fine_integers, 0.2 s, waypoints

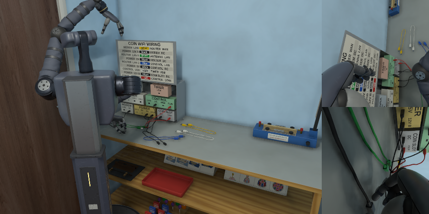R 410 -105 775, -56 -42 -71, 61 -79 0, 12, tips 15 28 124, 15 66 125, 6 44 74, -10 40 66, -21 39 59. L 423 -93 1450, 15 16 -97, -13 98 15, 96, tips 15 12 123, 21 -106 124, 4 -106 125, -13 -107 122, -28 -104 102. Base. Camera -1350 -373 1599, 94 -1 -35, -2 -100 -3
40984,-10471,77470,25587,8681,-10556,1247,1524,2759,12416,1512,6636,12526,634,4375,7438,-988,4005,6588,-2116,3864,5937,42315,-9274,144980,-1720,29633,2331,9600,1506,1203,12307,2109,-10570,12422,400,-10624,12529,-1254,-10688,12155,-2815,-10439,10221,0,0,0

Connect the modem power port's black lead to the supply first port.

40982,-10535,77353,25593,8695,-10532,1241,1565,2733,12412,1470,6656,12518,627,4387,7460,-995,4006,6592,-2089,3857,5928,42307,-9298,144999,-1715,29629,2333,9600,1502,1197,12309,2111,-10564,12424,400,-10618,12530,-1256,-10692,12154,-2816,-10436,10223,17,0,-5
